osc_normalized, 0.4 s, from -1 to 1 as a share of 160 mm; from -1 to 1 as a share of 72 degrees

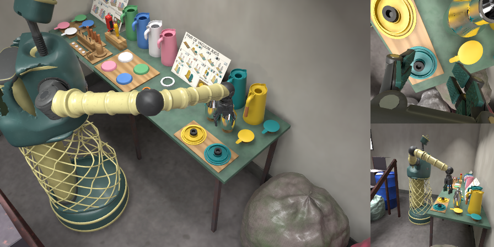R 907 -259 208, 1 0 -100, 99 -14 1, 72. Base. Camera 471 -1505 1665, 12 65 -75, 98 -19 -1

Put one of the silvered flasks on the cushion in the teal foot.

[0.270, 0.458, 0.301, 0.000, 0.000, 0.000, -0.29, 0.000, 0.000, 0.000]
